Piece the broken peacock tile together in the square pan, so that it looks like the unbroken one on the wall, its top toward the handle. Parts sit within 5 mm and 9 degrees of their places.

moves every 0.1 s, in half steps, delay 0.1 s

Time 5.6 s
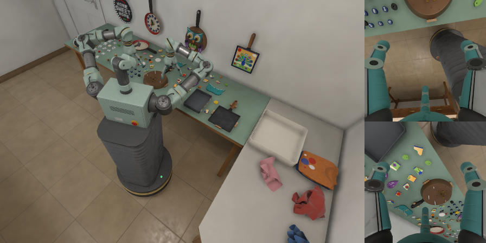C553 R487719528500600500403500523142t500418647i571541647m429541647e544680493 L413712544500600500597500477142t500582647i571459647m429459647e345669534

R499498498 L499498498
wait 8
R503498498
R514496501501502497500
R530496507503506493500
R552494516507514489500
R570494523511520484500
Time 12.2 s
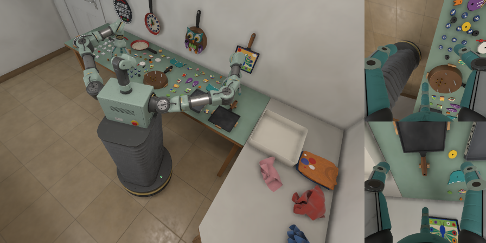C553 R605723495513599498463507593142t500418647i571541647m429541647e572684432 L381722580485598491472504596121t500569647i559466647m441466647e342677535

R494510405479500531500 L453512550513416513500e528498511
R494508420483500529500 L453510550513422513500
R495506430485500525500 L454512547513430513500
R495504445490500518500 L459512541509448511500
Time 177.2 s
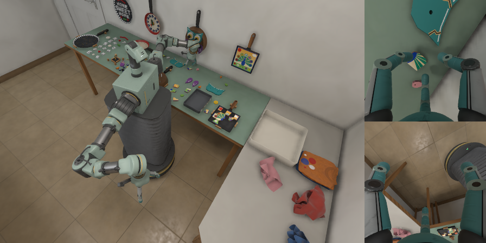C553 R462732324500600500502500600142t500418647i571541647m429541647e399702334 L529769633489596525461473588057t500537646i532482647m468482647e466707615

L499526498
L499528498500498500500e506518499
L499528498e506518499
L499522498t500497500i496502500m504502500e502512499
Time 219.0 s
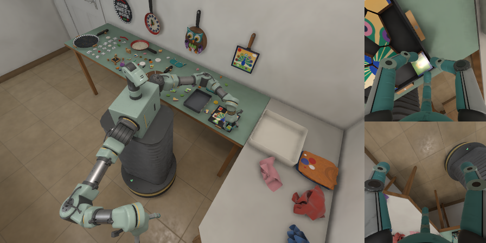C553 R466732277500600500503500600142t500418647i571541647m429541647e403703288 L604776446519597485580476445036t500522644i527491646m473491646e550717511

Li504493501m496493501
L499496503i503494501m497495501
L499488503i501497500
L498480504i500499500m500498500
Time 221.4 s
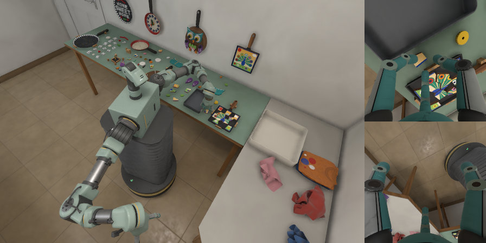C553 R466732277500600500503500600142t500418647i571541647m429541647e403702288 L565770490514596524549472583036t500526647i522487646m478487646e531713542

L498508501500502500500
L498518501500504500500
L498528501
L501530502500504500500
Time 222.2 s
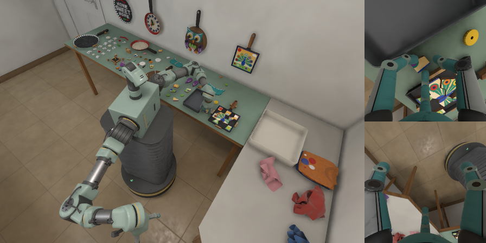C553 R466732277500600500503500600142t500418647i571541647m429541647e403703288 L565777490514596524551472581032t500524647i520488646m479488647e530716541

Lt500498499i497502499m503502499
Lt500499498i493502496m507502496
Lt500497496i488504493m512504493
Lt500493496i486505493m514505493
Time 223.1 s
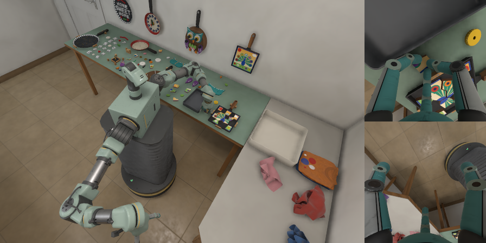C553 R466732277500600500503500600142t500418647i571541647m429541647e403702288 L565778490515596524551472581018t500511642i519494646m481495646e530716541

L500476500
L505456497
L516440492500502500500
L542436481500504500500
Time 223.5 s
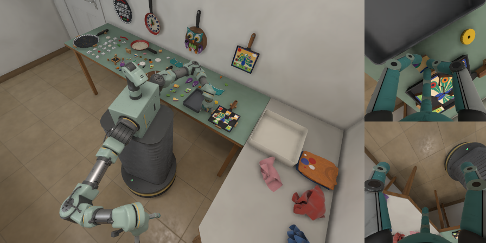C553 R466732277500600500503500600142t500418647i571541647m429541647e403702288 L565773490515596524551472581018t500511642i519495646m481495646e531715541

L571444466498506501500e545470451
L603462450498508501500e559472432
L625478441500510500500e567478413
L636490434500510500500e569480398
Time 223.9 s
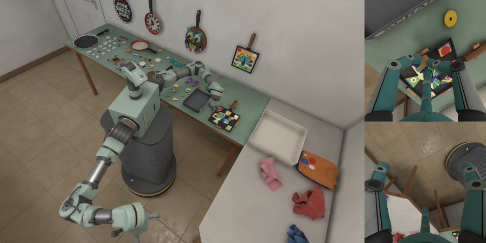C553 R466732277500600500503500600142t500418647i571541647m429541647e403702288 L579764483515596523555473579018t500511642i519495646m481495646e537710535

L638496435501510497500e565484388
L630500437501510497500
L618510445501510497500
L594524455499510498500
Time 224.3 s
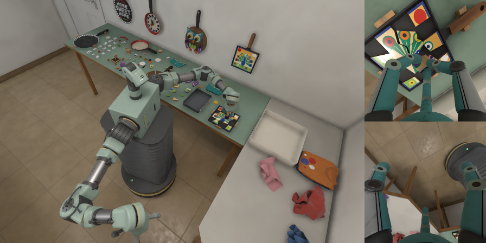C553 R466732277500600500503500600142t500418647i571541647m429541647e403703288 L607764470516596522560473575018t500511642i519495646m481495646e551706511

L571536466499508498500e524514420
L542542481499506498500e513516448
L520538495499504498500
L504526502
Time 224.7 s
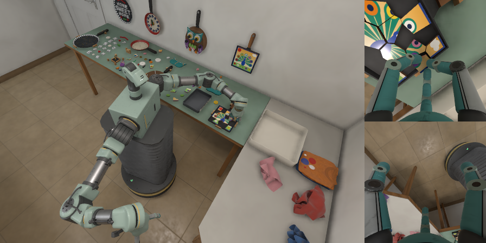C553 R466732277500600500503500600142t500418647i571541647m429541647e403703288 L617770465517596521563473573018t500511642i519495646m481495646e554708501

L499512503499502498500
hold
L498498501
hold
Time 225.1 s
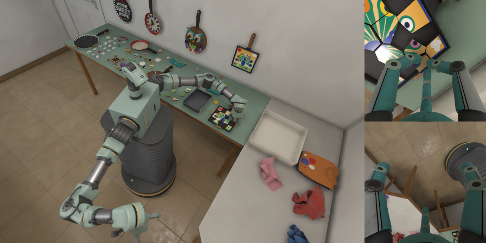C553 R466732277500600500503500600142t500418647i571541647m429541647e403703288 L617773465518596521563473572018t500511642i519495646m481495646e554710500

hold
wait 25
L498498504496502498500
L497500507493504497500
L498502508
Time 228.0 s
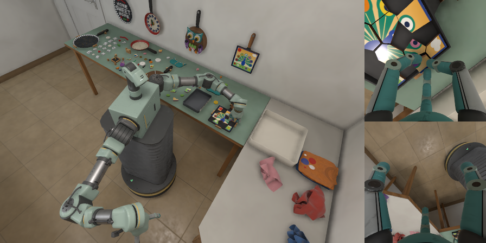C553 R466732277500600500503500600142t500418647i571541647m429541647e403703288 L617773465519596519564473572018t500511642i519495646m481495646e554710502

L499504505
L498504501
L498504501
L498504501
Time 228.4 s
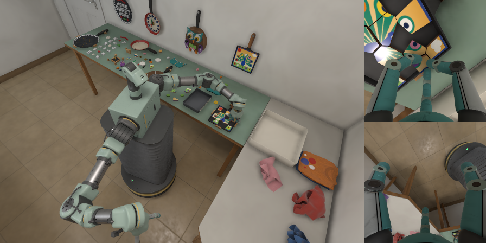C553 R466732277500600500503500600142t500418647i571541647m429541647e403703288 L617774466519596518564474572018t500511642i519495646m481495646e553711503

L498504504
L498504504
L497504507
hold
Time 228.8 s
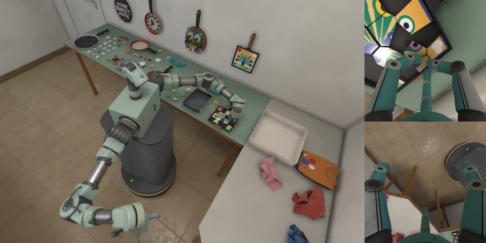C553 R466732277500600500503500600142t500418647i571541647m429541647e403703288 L617775466519596518564474572018t500511642i519495646m481495646e553712503

hold
L499498503
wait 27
L500498504i487503494m513504494
L501498506t500504501i492501496m509501496
L502498508t500510503i499497499m501497499
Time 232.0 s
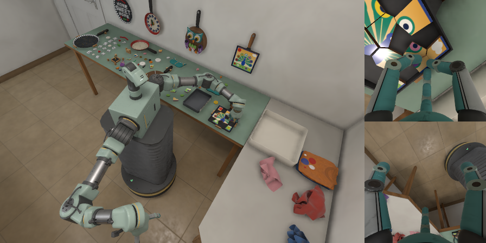C553 R466732277500600500503500600142t500418647i571541647m429541647e403703288 L617776466519596518564474572017t500511642i519495646m481495646e553712503

Lt500513504i504494501m496494501
Li504493501m496493501
L499496503m497494502
L499488503m499497501
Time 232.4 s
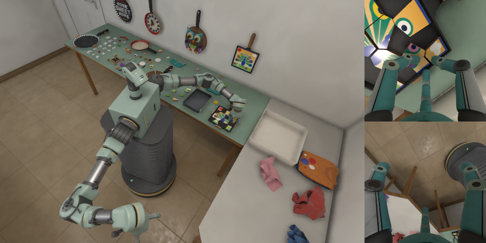C553 R466732277500600500503500600142t500418647i571541647m429541647e403703288 L618776467519596518564474572030t500524646i520490646m479490646e553712503

L499476503
L498458504i500500501
L494440506t500505501i504498501m496498500
L485420514500498500500t500505500i504497500
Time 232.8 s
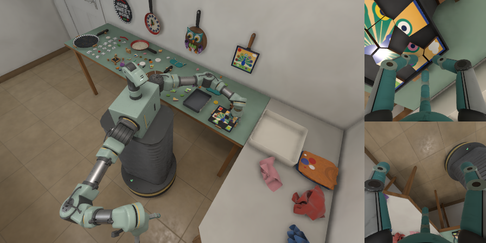C553 R466732277500600500503500600142t500418647i571541647m429541647e403703288 L618772467519596518564474572034t500525646i522487646m478487647e553710503

L472408524
L447414548500496500500i502499500
L422430573501496502500
L402458592501496502500
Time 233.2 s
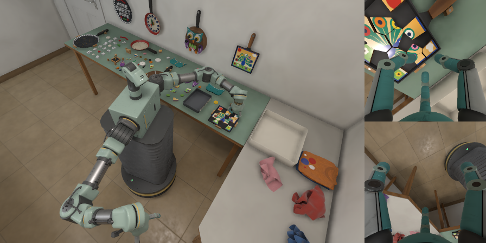C553 R466732277500600500503500600142t500418647i571541647m429541647e403703288 L613758471520596518563473573043t500530646i526485647m474485647e551701510

L392480600501496502500
L390496604501496502500
L388498605501494502500
L387500603
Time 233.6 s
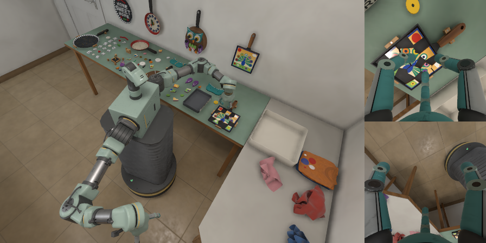C553 R466732277500600500503500600142t500418647i571541647m429541647e403703288 L595752488519596519562473574044t500530646i526485647m474485647e540698532

L387500603501496502500
L387500603501496502500
L387498603501494502500
L389498602
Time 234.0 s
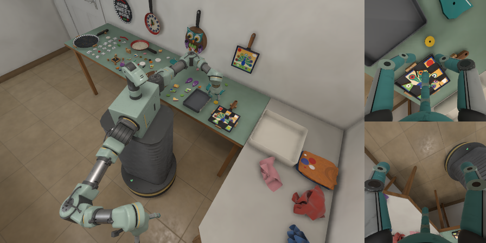C553 R466732277500600500503500600142t500418647i571541647m429541647e403703288 L572752509518596520559473576044t500530646i526485647m474485647e516700554

L389498602501496502500
L389498602501496502500
L389498602501496502500e350514549
L388500601501496502500e343520539
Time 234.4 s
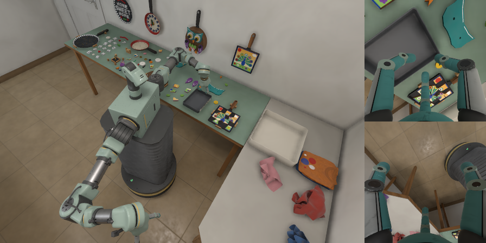C553 R466732278500600500503500600142t500418647i571541647m429541647e403702288 L555752525517596521558473577044t500530646i526485647m474485647e497702564

L390506600501496502500
L399524592501496502500
L414544578501496502500
L440562555500496500500
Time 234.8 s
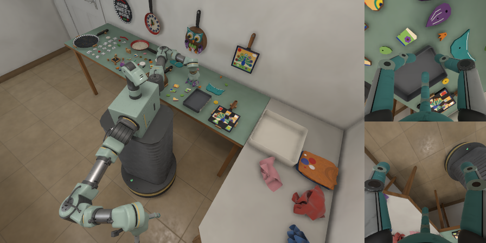C553 R466732278500600500503500600142t500418647i571541647m429541647e403702288 L535754543516596522556473578044t500530646i526485647m474485647e468705570

L462570534500496500500e445524494
L483564518e478522495
L492550507e493518497
L497528502500498500500e497512499
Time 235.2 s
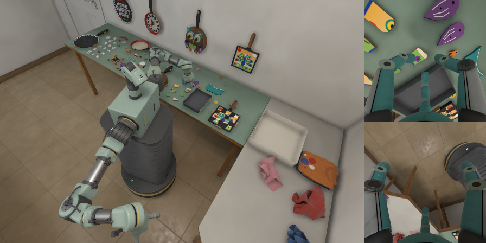C553 R466732277500600500503500600142t500418647i571541647m429541647e403702288 L526766550516596522554473579044t500530646i526485647m474485647e455709569

hold
hold
hold
hold
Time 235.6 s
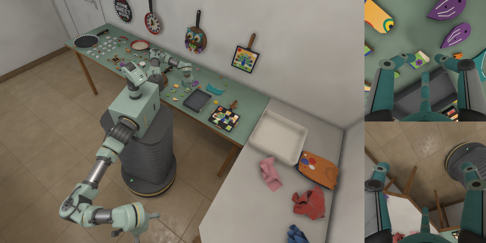C553 R466732277500600500503500600142t500418647i571541647m429541647e403702288 L526770550515596522554473580044t500530646i526485647m474485647e454710569

hold
hold
L500500500
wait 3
L500506500
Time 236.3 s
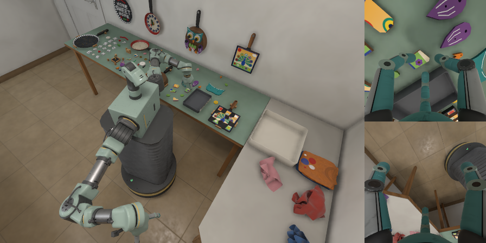C553 R466732277500600500503500600142t500418647i571541647m429541647e403702288 L526770550515596522554473580044t500530646i526485647m474485647e455710569

L500516500502502499500
L498526501
L498528501
L498526501500502500500
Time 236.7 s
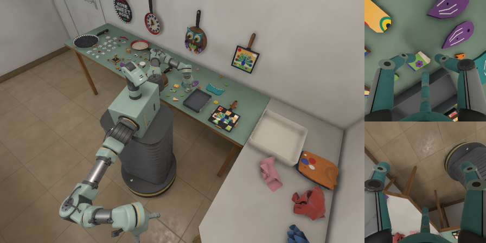C553 R466732277500600500503500600142t500418647i571541647m429541647e403702288 L527773550516596523554472579044t500530646i526485647m474485647e455711569

L498522501t500497501i496502500m504502500
L498516501t500489501i489506500m511506500
L498510501t500488500i489506500
Lt500496498i496502498m505503498
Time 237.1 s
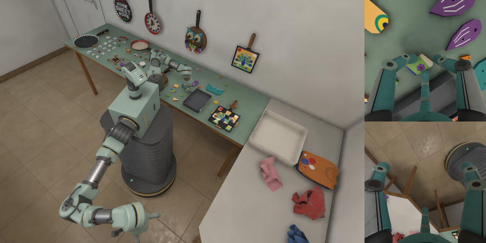C553 R466732277500600500503500600142t500418647i571541647m429541647e403702288 L526777550516596523555472579033t500523647i523488647m478489648e455712569

Lt500497497i491503495m509503495
Lt500495496i486505493m514505493
Lt500492497i484506493m516506493
hold
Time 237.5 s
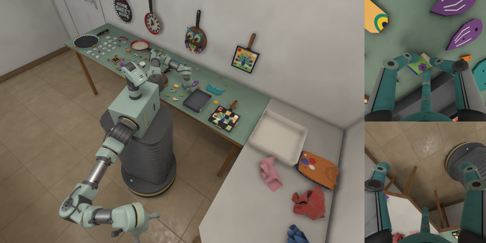C553 R466732277500600500503500600142t500418647i571541647m429541647e403702288 L527777550516596523555472579026t500517644i522491646m478492646e455712569

Lt500498499
hold
L498496501
L498488501
L497476499
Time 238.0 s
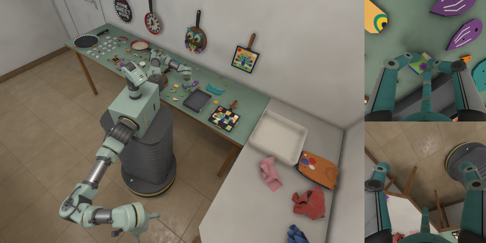C553 R466732277500600500503500600142t500418647i571541647m429541647e403702288 L527777550516596523555472579023t500513642i523493646m478494646e455712569

L499456498
L501440497e501488502
L507418489
L516406476500502500500
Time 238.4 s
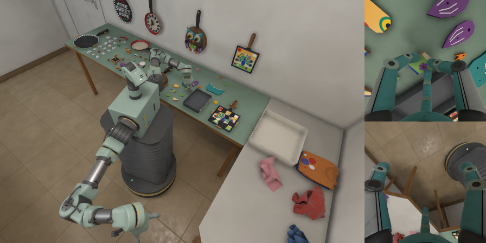C553 R466732277500600500503500600142t500418647i571541647m429541647e403702288 L527769550516596523555472579023t500513642i523493646m478494646e455709569

L534406449
L554420423500504500500
L573448397
L582476385500504500500
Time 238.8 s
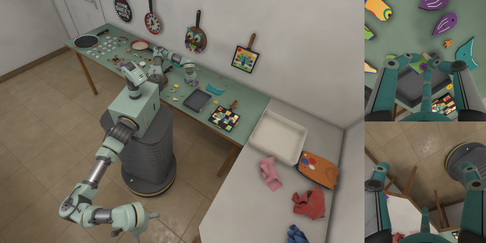C553 R466732278500600500503500600142t500418647i571541647m429541647e403702288 L534754540517596523556472578023t500513642i523493646m478494646e473703569

L585492378
L584498379500504500500
L584498379
L583498378
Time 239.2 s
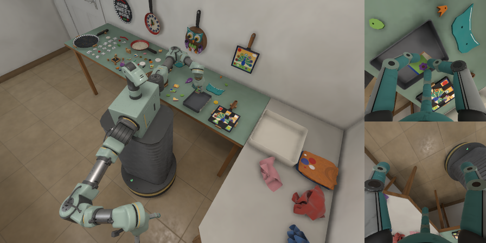C553 R466732277500600500503500600142t500418647i571541647m429541647e403702288 L550752518517596523558472577023t500513642i523493646m478494646e504701561

Re500500500 L584498377497504499500e644488410
L585496378e629486404
L586496380499504498500
L585498378500504500500
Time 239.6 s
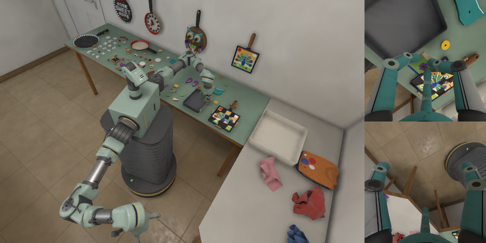C553 R466732277500600500503500600142t500418647i571541647m429541647e403702288 L564752498517596522559472576023t500513642i523493646m478494646e524699549

L585498378
L585498378499504498500
L582504380499504498500
L580516384499504498500
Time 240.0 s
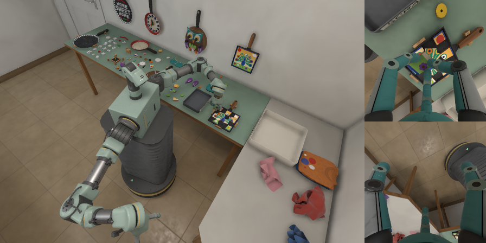C553 R466732277500600500503500600142t500418647i571541647m429541647e403703288 L582752473517596522561472575023t500513642i523493646m478494646e546698522

L568542403499504498500
L553564426
L532578457499504498500
L515576479
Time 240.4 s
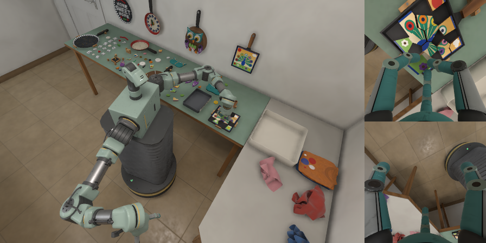C553 R466732277500600500503500600142t500418647i571541647m429541647e403703288 L594761456517596522562472573023t500513642i523493646m478494646e553704506

L506562494
L500546500
L499524503
hold
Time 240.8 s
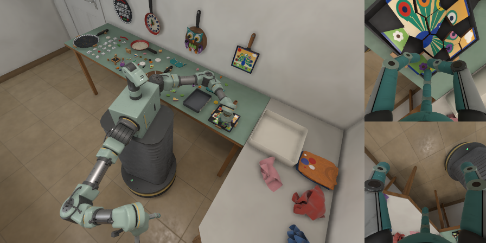C553 R466732277500600500503500600142t500418647i571541647m429541647e403703288 L595771454518596521563472573023t500513642i523493646m478494646e553710504

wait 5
L498498504
hold
hold
hold
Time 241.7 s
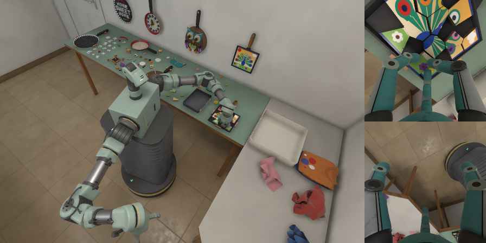C553 R466732277500600500503500600142t500418647i571541647m429541647e403703288 L595773454518596521563472573023t500513642i523493646m478494646e553711505

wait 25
L499500503498502501500
L501502502498504501500
L499504503498504501500
hold
L498502501
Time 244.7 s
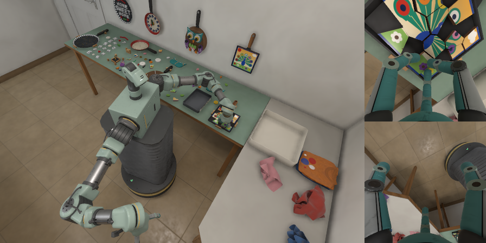C553 R466732277500600500503500600142t500418647i571541647m429541647e403703288 L595773454518596520564473572023t500513642i523493646m478494646e553711505

L498504501
L498506501
L499506503
L502504503
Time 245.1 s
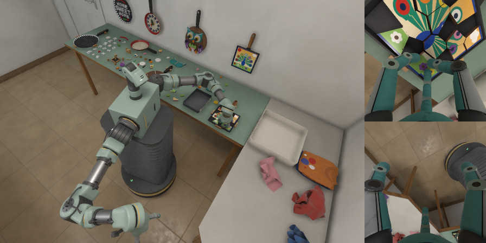C553 R466732277500600500503500600142t500418647i571541647m429541647e403703288 L595774454518596520565473572023t500513642i523493646m479494646e553712505

L504504502
hold
L501500502
hold
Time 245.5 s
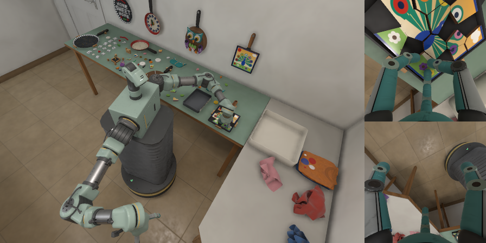C553 R466732277500600500503500600142t500418647i571541647m429541647e403703288 L596775454518596520565473572023t500513642i523493646m478494646e553713505

hold
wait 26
L499498503t500501501i486504495m513504495
L500498504t500507502i493500497m506500497
Lt500513504i501496500m498495500
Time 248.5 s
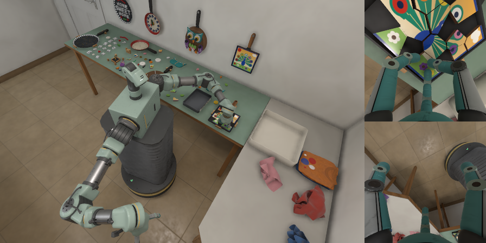C553 R466732277500600500503500600142t500418647i571541647m429541647e403703288 L596776454518596520565473571023t500514643i522493646m478495646e553713505

L500498504t500514504i504494501m495493501
Li504493501m495493501
L499496503t500504501i502495501m498494501
L499490503m499495500
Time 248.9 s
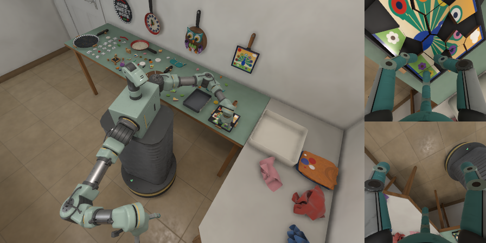C553 R466732277500600500503500600142t500418647i571541647m429541647e403703288 L596776454518596520565473572040t500528647i525487647m475489646e553713505

L499484503i500499500m500496500
L499470503
L499456503m500501500
L498440501m500501500
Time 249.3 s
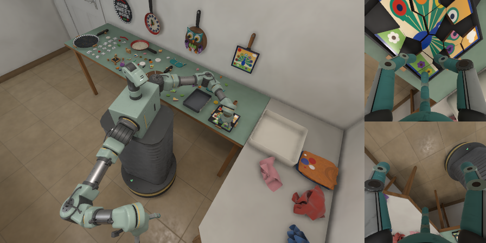C553 R466732277500600500503500600142t500418647i571541647m429541647e403703288 L597772455518596520565473572042t500529647i525485647m475484647e553711505

L497430502
L498424501
L498424501
L497436502
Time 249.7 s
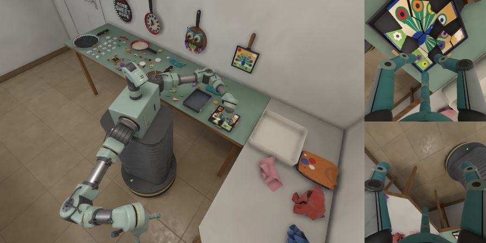C553 R466732277500600500503500600142t500418647i571541647m429541647e403703288 L596760454518596520565473571042t500529647i525485647m475485647e553704506

L496450500
L496472500
hold
hold
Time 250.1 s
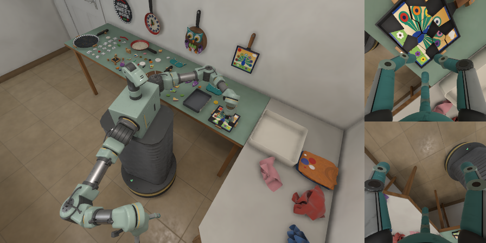C553 R466732277500600500503500600142t500418647i571541647m429541647e403703288 L596752454518596520565473571042t500529647i525485647m475485647e553698505

L499498503
hold
B500500501
B498502508
B496504520
B492507535
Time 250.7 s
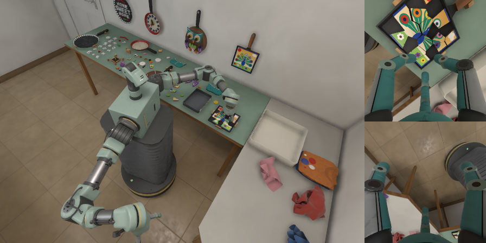C553 R469733278500600501500499600142t500418647i571541647m429541647e406703288 L595752458517596521563473573042t500529647i525485647m475485647e551698509

B489510549
B486513561
B484514569
B483514574
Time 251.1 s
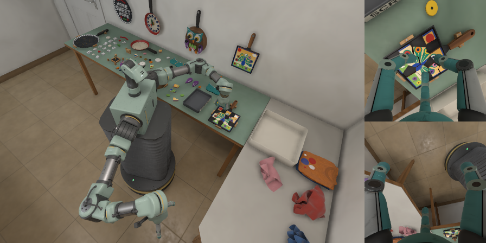C553 R487732290500600500486500599142t500418647i571541647m429541647e420703290 L586752486514596523552473581042t500529647i525485647m475485647e538698526

B483515575
B483514574
B484514569
B486512562
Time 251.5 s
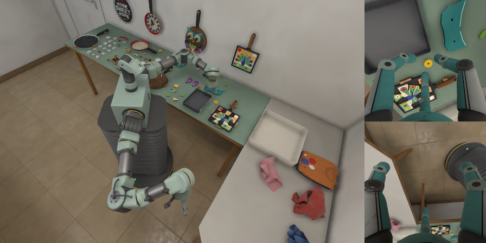C553 R511732312500600500465500594142t500418647i571541647m429541647e445703297 L566752524509596525533473590042t500529647i525485647m475485647e511698553

B489510551
B492507538
B495505523
hold
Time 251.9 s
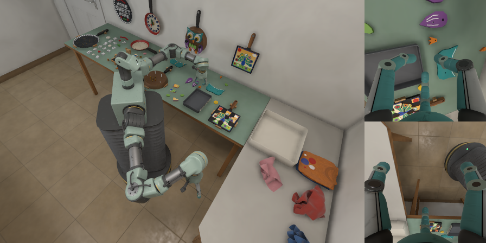C553 R524732329500600500452500588142t500418647i571541647m429541647e464703307 L548752547506596526520473594042t500529647i525485647m475485647e486698570

hold
hold
hold
hold
